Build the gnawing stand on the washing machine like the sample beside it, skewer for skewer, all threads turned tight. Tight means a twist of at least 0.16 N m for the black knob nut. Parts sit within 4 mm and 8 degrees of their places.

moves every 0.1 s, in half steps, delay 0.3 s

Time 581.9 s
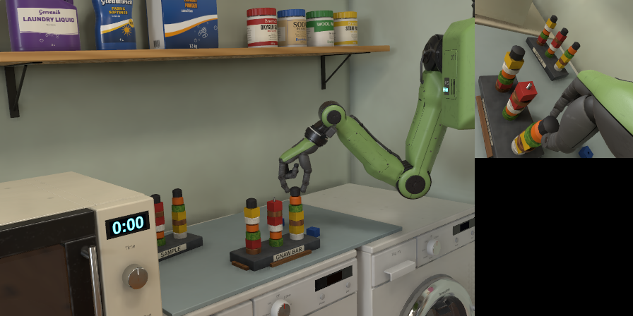C509 R535580599500600500401500517017t514524625i516567625m507545569r490542562e615578601

Rt495509499i504492499
Rt504511499i497490498
Rt509512499i493488497
Rt511507500i495492498
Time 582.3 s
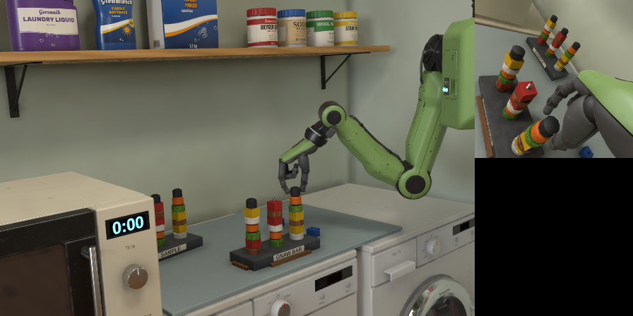C509 R535580599500600500401500517014t501526625i528565626m507545569r490542562e615578601

Ri495493498
Rt510506499i495493497
Rt511507499i494493497
Rt512507498i494493497
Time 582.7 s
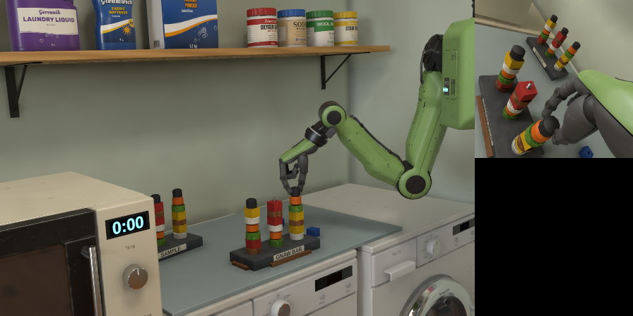C509 R535580599500600500401500517003t500534625i529558625m507545569r490542562e615578601

Rt512508498i493493497
Rt513509497i494492496
Rt512511497i495491497
Ri496490497
